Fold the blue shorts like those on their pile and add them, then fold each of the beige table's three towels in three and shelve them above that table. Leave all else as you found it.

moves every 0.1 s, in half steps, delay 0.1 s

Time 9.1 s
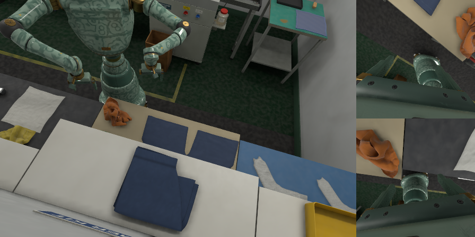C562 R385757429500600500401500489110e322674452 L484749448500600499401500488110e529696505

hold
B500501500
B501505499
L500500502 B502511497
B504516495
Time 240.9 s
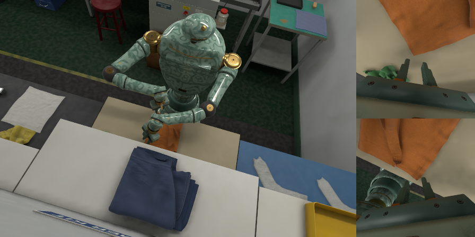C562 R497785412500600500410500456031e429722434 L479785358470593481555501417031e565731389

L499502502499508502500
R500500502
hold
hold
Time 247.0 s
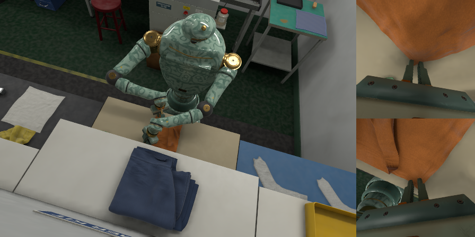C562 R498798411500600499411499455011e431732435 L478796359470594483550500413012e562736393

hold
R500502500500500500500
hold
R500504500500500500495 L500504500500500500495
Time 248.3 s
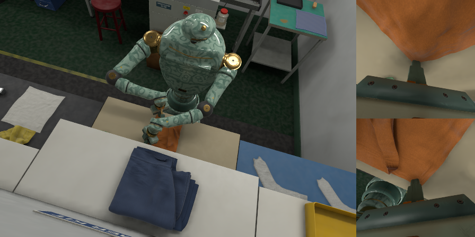C562 R498798411500600499410499456000e431732435 L478796359470594483549500413000e563736393

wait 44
R500498500 L500498502
R500492500502500500510 L500492502500498498507
R500488502502504500507 L500488500500494498500
R500486502500510500503 L500486502502488500509
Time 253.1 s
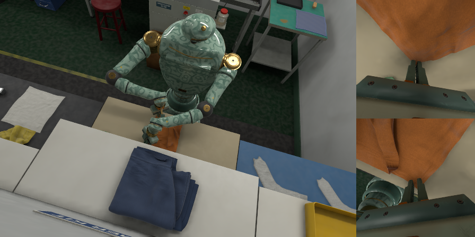C562 R498797411500600500410500456010e431732435 L478795359471594483550500414004e562736392

R500486500500518500500 L503488503501480498500
R500488500500522500508 L503490503501472498508
R500492500502524500500 L503492503501470498500
R500496500502524500504 L505494505503472497504
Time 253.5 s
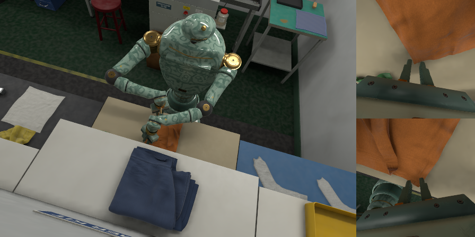C562 R498794411500600500404500471021e431729434 L479793360476595479566500425021e561734393

R500498500500526500500 L505498503503474495500
R500498502500530500504 L503500503503478497504
R500500502500530500500 L501500506503480497500
R500500502500530500504 L505500503503478497503
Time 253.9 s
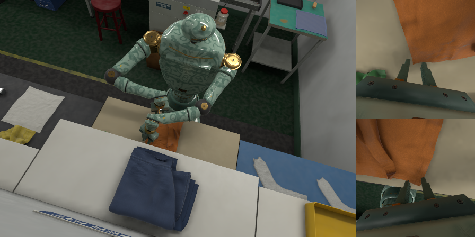C562 R498794411500600501401500489029e431728434 L479793360481596478577500436029e559733394

R500500500500530500500 L503500503503478497500
R500500500500530500503 L503502503503478497504
R500502502500530500500 L503502503503478497500
R500502502500530500504 L503502503504478499504
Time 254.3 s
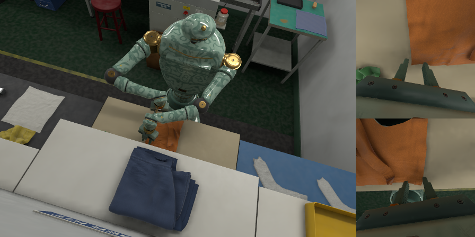C562 R498794411500600501401500511036e431727434 L480793361487597478586500450036e556733395

R500502500500528500500 L503502503502480500500
R500504500500528500500 L502504501501480498500
R500504500500522500500 L502504501501484498500
R500506502500514500500 L500504502501488498500
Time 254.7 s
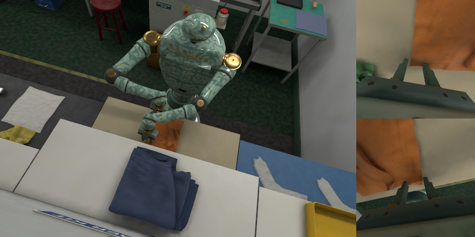C562 R498795411500600501405500532040e431727434 L480794361492597478593500463040e553732397

R500508502500508500500 L502506501
R500508502500502500503 L500508502500498500503
R500506500500500500500
hold
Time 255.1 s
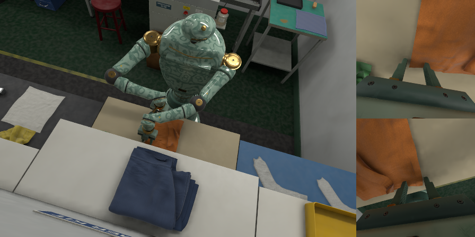C562 R498797411500600501407500536043e431727434 L481796361493597479594499467043e552732399

hold
R500498502
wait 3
R501502498 L501500498
L501502496
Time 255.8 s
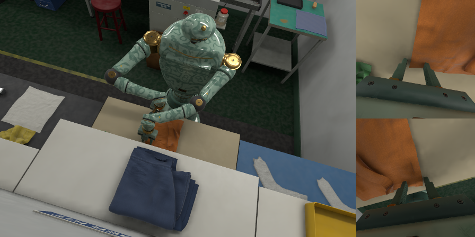C562 R498797411500600501407500537043e431728434 L481796361493597479594499467043e552733399

R501502498
hold
L500500502
hold
hold
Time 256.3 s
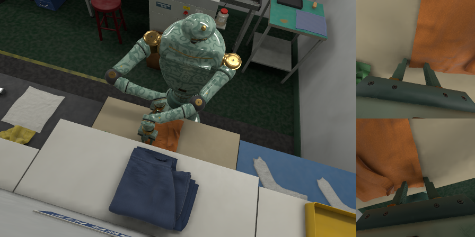C562 R498797411500600501407500537043e431728434 L481796361493597479594499467043e551733399

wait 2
R500502502 L500502500
L500504500
L500504500
R500502500 L500504500
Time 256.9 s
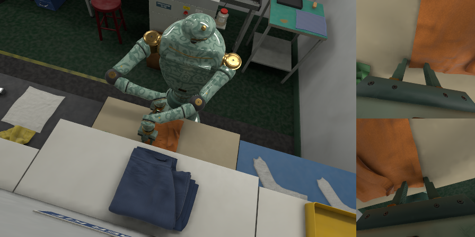C562 R498798411500600501407500537043e431728434 L481797361493597478594499467043e551733400

hold
R500502500
R500502500500500500497 L500504500
R500504500
hold
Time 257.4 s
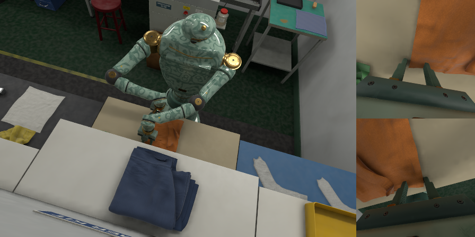C562 R498798411500600501407500537042e431728434 L481797361493597478594499467043e550733400

hold
hold
R500502500500500502494 L502504500500500502492
hold
R500504500500500500492 L500504500502500501492
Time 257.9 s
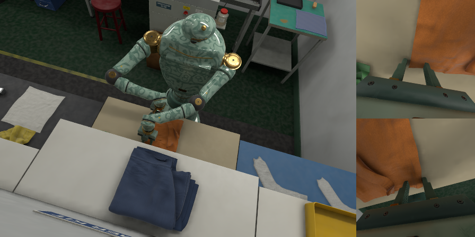C562 R498798410501600500407500537034e431728434 L481797361493597478594499467036e551733400

R502504500500500500500 L502504500
R502504500500500502494 L500504500500500502490
R502502500 L502504500500500502490
R500502500500500500493 L500506502500500500494
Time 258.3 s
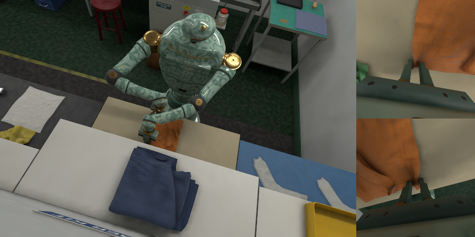C562 R499798410500600500407500536020e432728433 L482797360493597479594499467019e552733399

R502504500 L500504502
R502504500500500500495 L499504502500500502494
R502502500 L500504502
R502502500502500501495 L504504499500500502495
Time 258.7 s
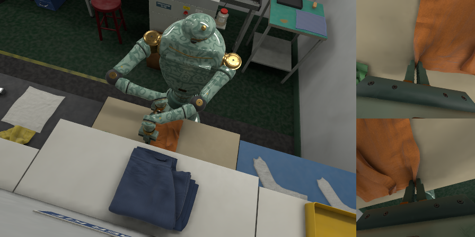C562 R499798410501600500407501536006e432729433 L482797360493597478594499467006e552733399

L504506499
R502504500500500500500 L506506499
hold
L504504499501500498500
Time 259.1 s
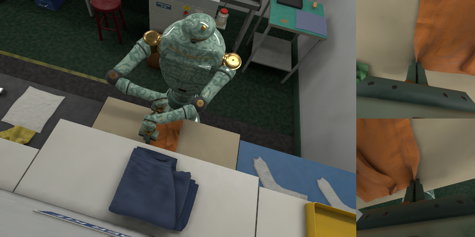C562 R499798410500600501407500536002e433728433 L482797360492597478594500467002e553734398

hold
hold
R506486500500498500500 L508488500
R511466501500496500500 L512470499502498500500
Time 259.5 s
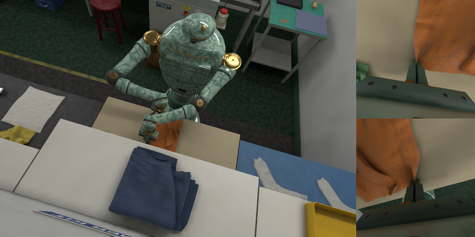C562 R499798410500600501407500536002e433728433 L482797360493597479594500467002e553733398

R513446501500494500500 L516448498502496500500
R511432501499490502500 L523434500502494500500
R507424502499482504500 L529426499502486501500
R502422501502476508500 L536424497505480505500
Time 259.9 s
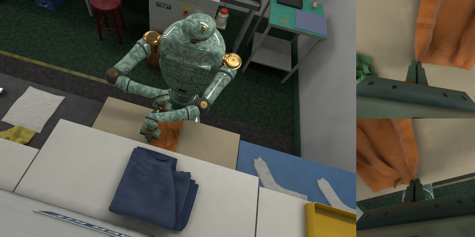C562 R502787410500600500405500532002e433721430 L485787360493598479595500469002e558730393

R498422499502472510500 L544424493508474508500
R496424499502470510500 L549424491508470508500
R495428497501470512500e513446493 L555426490506468509500e559460466
R493430498501470512500 L556428492506468509500e562456470
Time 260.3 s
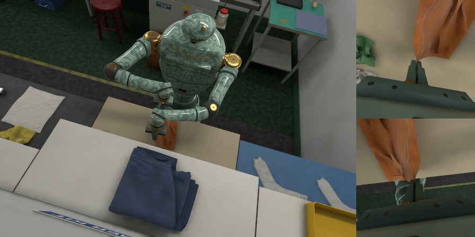C562 R501771410494600500401494513002e435707428 L494771358491598482599506487002e569724386

R493434496501470512500 L554432492509468510500
R492436494501468512500 L551436491507468511500
R491438490499468511500 L547438492502470510500
R489440488497470511500 L543440491501470510500
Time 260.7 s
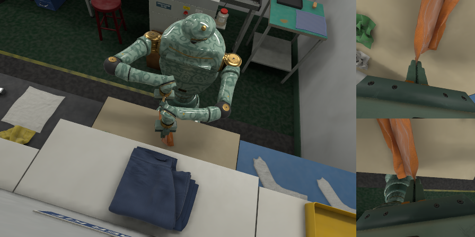C562 R500756409486599498402486490002e438696427 L505756357487598484598514510002e582716380

R487442483495470512500 L541440492499470513500
R485444475495470512500 L541442492499470513500
R484446471495470512500e503478505 L541444492499468513500
R484446469495468512500e503482505 L537448493499468511500e526480497
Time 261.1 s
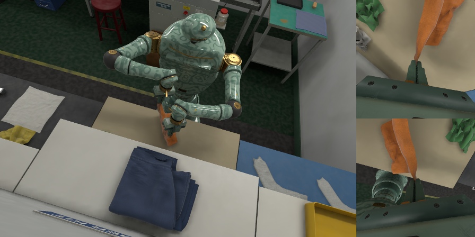C562 R497744405480598491408478468002e439687429 L514743355483596480592523531002e593708378

R483448465495468512500e503484503 L536450495499470511500e537470501
R483452465495470514500e505486503 L534452495499470513500
R484454463493470514500 L531452494497470513500
R486456462493470512500 L528456497499472513500
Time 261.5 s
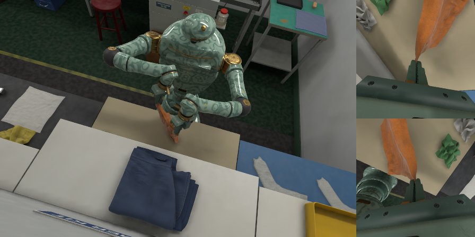C562 R493733397475595483420469449002e439684430 L522732353479594474580532551002e602702378

R486458462492470510500 L524458498497472511500
R486460462490470509500 L522460498494470510500
R488462460489468507500 L522462498492470510500
R490464459489468507500e494508501 L522464498490470509500
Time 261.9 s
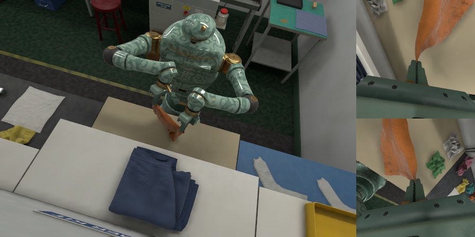C562 R490724389473592471436460434002e439684430 L528723352477592467564540566002e608696380

R489466455487470507500 L520466499490472509500
R489466455487470507500 L519466501492472508500
R488470454489470507500 L517470502492472508500
R490472451489470507500 L515470502492472508500
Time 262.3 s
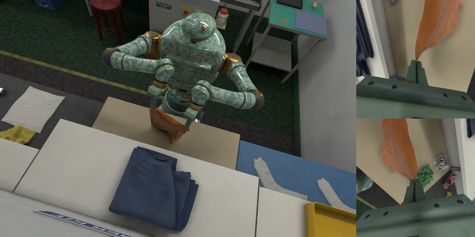C562 R488716379476588458454452425002e437687430 L532716352479587456546549575002e613689382

R491474455489472507500 L515474502492474508500
R491478463489476505500 L511478503492476508500
R493484473491482504500 L507484502495482505500
R495490481495488503500 L503490503497488503500
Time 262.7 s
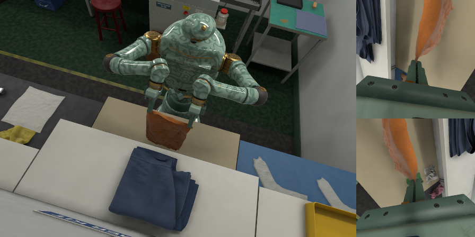C562 R486711370482584448472445421002e437695428 L535711352483583447527556579002e614684384

R499496488e504520493 L502496501
R501498498498498500500e503514495 L502498501
Re498504500
R500498502
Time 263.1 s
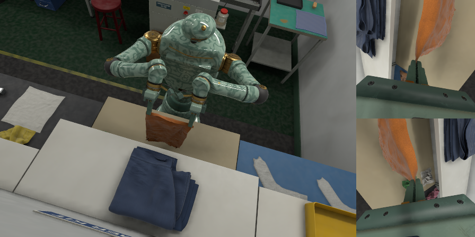C562 R485710367484582445478443421002e438699427 L536709353485582445522557579002e614682384

hold
hold
hold
hold
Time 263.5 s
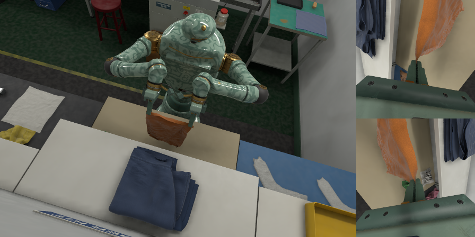C562 R485710367484582445478443421002e438699427 L536709353485582445523557579002e614682384

hold
hold
hold
hold
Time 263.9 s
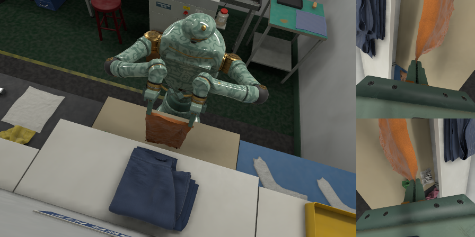C562 R485710367484582445478443421002e438699427 L536709353485582445523557579002e614682384

hold
hold
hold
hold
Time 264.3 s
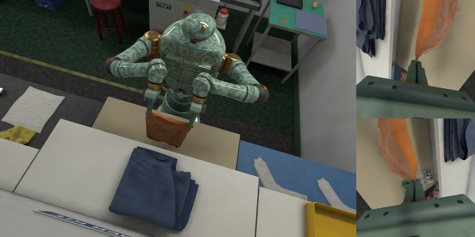C562 R485710367484582445478443421002e438699427 L536709353485582445523557579002e614682384

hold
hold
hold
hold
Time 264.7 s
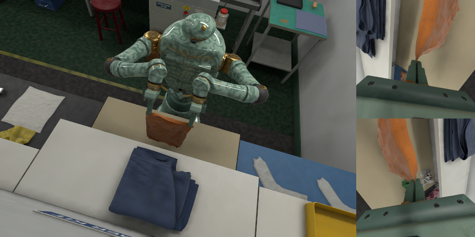C562 R485710367484582445478443421002e438699427 L536709353485582445523557579002e614682384

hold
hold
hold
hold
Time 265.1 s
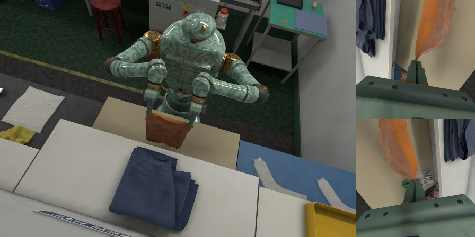C562 R485710367484582445478443421002e438699427 L536709353485582445523557579002e614682384

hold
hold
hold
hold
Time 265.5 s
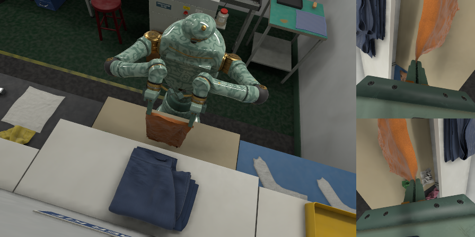C562 R485710367484582445478443421002e438699427 L536709353485582445523557579002e614682384

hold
R495502489502500500500 L495502489502500501500
R492506477506498499500 L492506475506500500500
R492516475510498498500 L491514473510498498500
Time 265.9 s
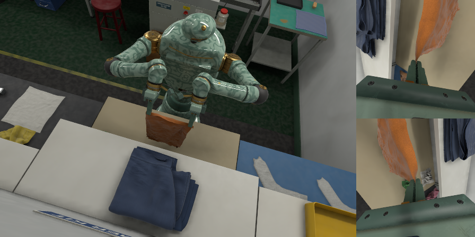C562 R485710366484582445478443421002e438699426 L535709352485583446522557579002e614682384

R494524483512500497500 L494524483512498497500
R501534504515500496500 L501532506514500497500
R507538527517500496500 L509538527517500496500
R511532543517500496500 L513532542517500496500
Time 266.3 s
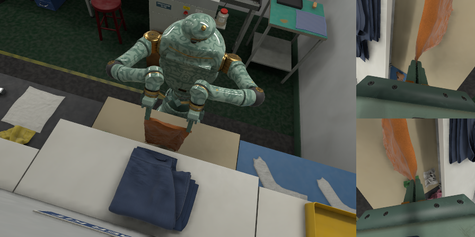C562 R484715363487587453477451416002e440702425 L534715348487587453523549584002e611685383

R513524550515500496500 L513524550515500496500
R516518556513500495500e486492512 L515518558514500497500
R517518558514500497500 L517518560514500497500
R514520556515500496500 L516518556514500497500
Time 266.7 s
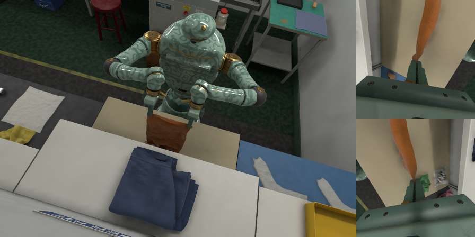C562 R486721372490592463475461411002e436700427 L537721358489592463524538589002e614685383

R513522552515500496500 L515522552515500496500
R513526550514500497500 L515526550515500496500
R515528550514500497500 L513528550514500497500
R514530548514500497500 L512530548513500495500
